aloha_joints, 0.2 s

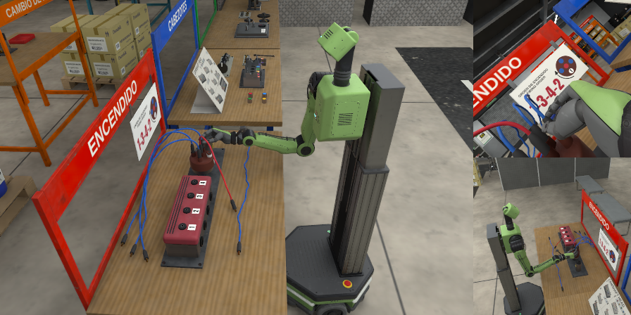R joints 5 2 105 -16 82, 621 -144 182, 80 59 -7, 59 -79 17, 10, tips 19 35 125, 23 60 127, 3 59 127, -13 53 121. Torso joints 692. Base. Camera 521 1322 1149, -3 -81 -59, -100 6 -3
[0.079, 0.032, 1.826, -0.287, 1.425, 0.10, 0.019, 0.035, 0.125, 0.023, 0.060, 0.127, 0.003, 0.059, 0.127, -0.013, 0.053, 0.121, 0.692, 0.000, 0.000, 0.000]

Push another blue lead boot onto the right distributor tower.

[0.060, 0.053, 1.872, -0.312, 1.451, 0.13, 0.019, 0.033, 0.125, 0.022, 0.063, 0.127, 0.003, 0.062, 0.127, -0.013, 0.056, 0.121, 0.692, 0.000, 0.000, 0.000]
